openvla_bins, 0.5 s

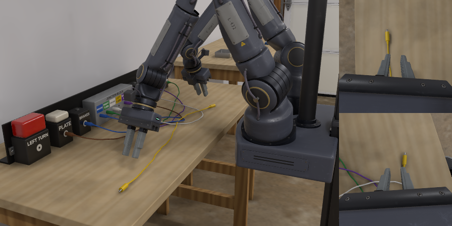R 136 -86 1644, 31 71 64, 78 19 -59, 23. L -106 110 1093, -25 96 -11, -84 -16 52, 23. Base. Camera 530, -2 -94 -33

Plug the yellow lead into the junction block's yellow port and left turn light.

138 132 118 128 151 135 53 131 137 102 129 110 122 53 128 128 128
